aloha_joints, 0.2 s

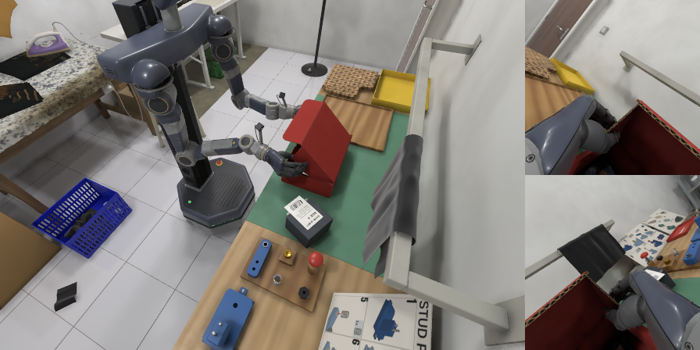R joints -33 8 17 98 -71 -30 142, 605 -137 141, 92 39 -10, 40 -89 21, 9, tips 15 36 124, 20 62 126, 4 58 125, -13 60 121, -27 54 109. L joints 36 14 -62 98 -67 -43 150, 606 140 144, 92 -38 -8, -39 -90 -20, 0, tips 14 -39 123, 20 -56 127, 4 -53 125, -12 -60 121, -28 -49 109. Torso joints 466. Base. Camera 740 -731 817, -28 56 -78, 90 43 -2
[0.627, 0.247, -1.089, 1.708, -1.161, -0.759, 2.625, 0.00, 0.014, -0.039, 0.123, 0.020, -0.056, 0.127, 0.004, -0.053, 0.125, -0.012, -0.060, 0.121, -0.028, -0.049, 0.109, -0.574, 0.133, 0.301, 1.707, -1.244, -0.532, 2.473, 0.09, 0.015, 0.036, 0.124, 0.020, 0.062, 0.126, 0.004, 0.058, 0.125, -0.013, 0.060, 0.121, -0.027, 0.054, 0.109, 0.466, 0.000, 0.000, 0.000]

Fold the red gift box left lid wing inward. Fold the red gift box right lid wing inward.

[0.628, 0.248, -1.092, 1.705, -1.145, -0.749, 2.608, 0.00, 0.014, -0.049, 0.120, 0.020, -0.039, 0.120, 0.004, -0.052, 0.124, -0.012, -0.060, 0.121, -0.028, -0.049, 0.109, -0.572, 0.135, 0.301, 1.705, -1.239, -0.529, 2.466, 0.25, 0.015, 0.028, 0.124, 0.021, 0.070, 0.125, 0.004, 0.066, 0.125, -0.013, 0.066, 0.122, -0.027, 0.067, 0.109, 0.466, 0.000, 0.000, 0.000]
